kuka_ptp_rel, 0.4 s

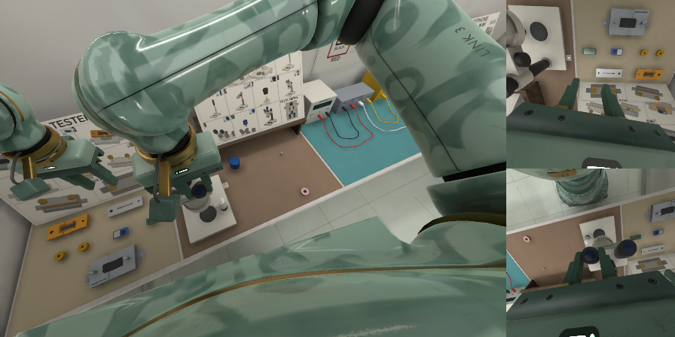R joints 111 4 -92 115 133 -99 -47, 296 45 300, 0 0 -100, -12 99 0, 28. L joints 92 63 -85 122 123 -111 -89, 406 276 249, 2 0 -100, 7 100 0, 41. Torso joints 336. Base. Camera 133 -19 605, 50 -15 -85, -28 -96 0

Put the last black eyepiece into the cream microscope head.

R: PTP_REL {A1 -1.15, A2 0.02, A3 -0.69, A4 -0.78, A5 -1.29, A6 0.09, A7 -0.82}
R: GRIP(18.6)
L: PTP_REL {A1 -0.03, A2 -0.01, A3 0.01, A4 -0.08, A5 -0.01, A6 0.02, A7 -0.08}
